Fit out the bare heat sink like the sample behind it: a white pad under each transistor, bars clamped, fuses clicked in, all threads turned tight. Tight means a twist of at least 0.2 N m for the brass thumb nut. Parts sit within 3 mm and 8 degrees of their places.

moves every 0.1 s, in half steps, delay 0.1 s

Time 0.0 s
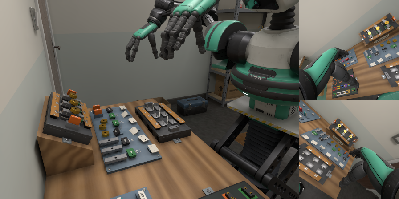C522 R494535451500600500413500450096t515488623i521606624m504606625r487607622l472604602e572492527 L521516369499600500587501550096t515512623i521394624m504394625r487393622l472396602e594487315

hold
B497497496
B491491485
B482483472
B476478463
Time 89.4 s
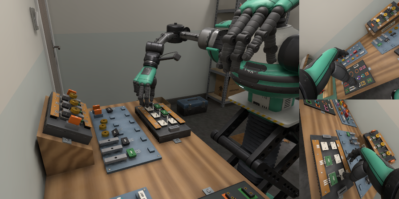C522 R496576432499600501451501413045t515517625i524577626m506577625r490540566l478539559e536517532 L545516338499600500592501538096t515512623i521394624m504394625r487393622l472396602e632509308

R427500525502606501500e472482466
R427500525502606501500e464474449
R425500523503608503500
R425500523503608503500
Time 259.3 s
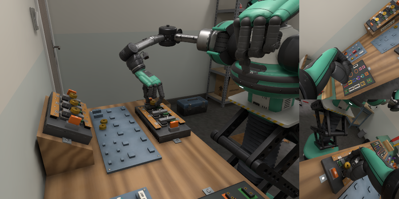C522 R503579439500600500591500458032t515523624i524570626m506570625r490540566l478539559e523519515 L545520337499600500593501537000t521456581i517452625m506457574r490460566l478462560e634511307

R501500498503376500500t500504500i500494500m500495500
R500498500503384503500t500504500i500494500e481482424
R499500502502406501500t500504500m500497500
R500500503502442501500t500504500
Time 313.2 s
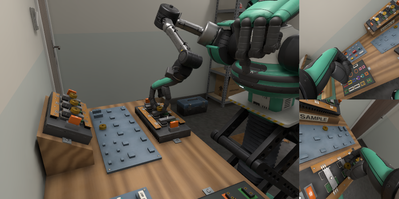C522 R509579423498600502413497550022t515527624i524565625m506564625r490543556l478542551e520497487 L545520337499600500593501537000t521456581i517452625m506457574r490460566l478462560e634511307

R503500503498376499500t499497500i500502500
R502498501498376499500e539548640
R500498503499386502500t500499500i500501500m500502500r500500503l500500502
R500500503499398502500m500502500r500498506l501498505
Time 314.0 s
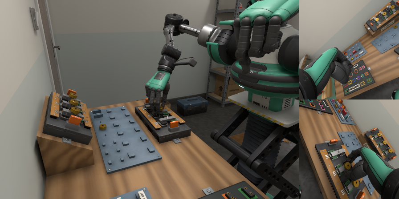C522 R509579424497600502451500413030t515524624i524569625m506570625r490540562l479539556e533506526 L545519337499600500593501537000t521456581i517452625m506457574r490460566l478462560e634511307

R497500500498426499500r500500502l500500502e492550506 Le500500500
R497498500497422500500e484554494 Le500498500
R499498502500418500500r500499501e476554479
R500500500500406500500
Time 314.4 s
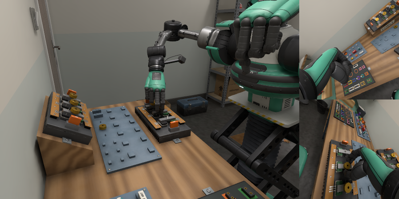C522 R509579424499600501502501400031t515524624i524570625m506570625r490541565l479539559e531515527 L545520337499600500593501537000t521456581i517452625m506457574r490460566l478462560e634511307

R501502498500390500500
R500498497498380499500e450508413
R501500498500376500500
R501498498500376500500e457502390
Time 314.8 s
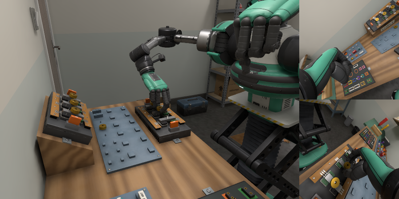C522 R509579423500600500570500429031t515524624i524570625m506570625r490540566l479539560e523521514 L545520338499600500593501537000t521456581i517452625m506457574r490460566l478462560e634511307

R501500498500376500500i500501500e467494391
R501500498502376501500t500504500i500496500m500495500e477484391
R501500498503376503500
R500500500503392503500t500504500m500495500e493486421
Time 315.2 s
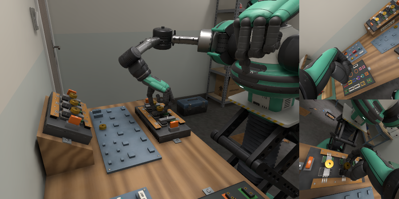C522 R510579423501600499600499509030t515525624i524570625m506569625r490540566l479539560e516520493 L545520337499600500593501537000t521456581i517452625m506457574r490460566l478462560e634511307

R500500500503416503500t500504500i500496500m500497500e500472445
R499498502503462503500t500502500i500499500m500499500e502470473
R499498502502516501500t501508498i499497499m500497498r500500499l500500498
R497500503500566503500t501514496i499494498m500494497r500500497e500502534
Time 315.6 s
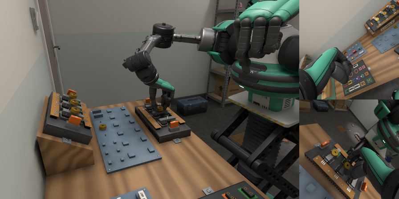C522 R510579423501600501578499563022t515528624i524566625m506564625r490540566l479539560e515516481 L545520337499600500593501537000t521456581i517452625m506457574r490460566l478462560e634511307

R497500503499600502500t502516495i499493498m500493497l501500497
R499498502500618500500i499493499m500493498r500500497
R500498503500624500500i499493498m499492498r500500497l501501498
R500498503500624500500r500500497l500500498e528502607
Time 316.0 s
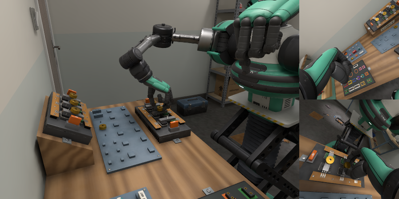C522 R509579423500600501600500505018t514531624i524565625m507563624r490540563l479539557e516518493 L545520337499600500593501537000t521456581i517452625m506457574r490460566l478462560e634511307

R500498503499624502500i499493498r500500497l500500498
R500500503499626502500e547490605
R500500503499626502500r500501497l500501498
R502498501497614500500
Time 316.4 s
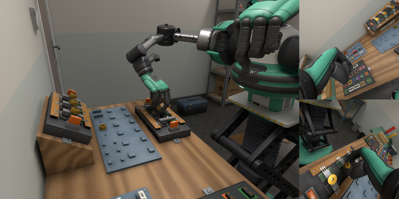C522 R509579423499600501567502426018t515531624i524565625m506562625r490540559l479540554e523518514 L545520337499600500593501537000t521456581i517452625m506457574r490460566l478462560e634511307

R502498501497598500500e540486555
R502498501497586500500r499501499l500501498
R502498501499582502500
R503498500499580502500e514480509
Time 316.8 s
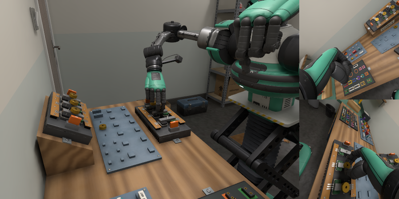C522 R509579424499600501500501400018t515531624i524565625m506562625r490541557l478541552e532515527 L545520337499600500593501537000t521456581i517452625m506457574r490460566l478462560e634510307

R501498498500578500500r500501499
R501498498500580500500
R501498498500586500500
R501498498499594502500e467478446
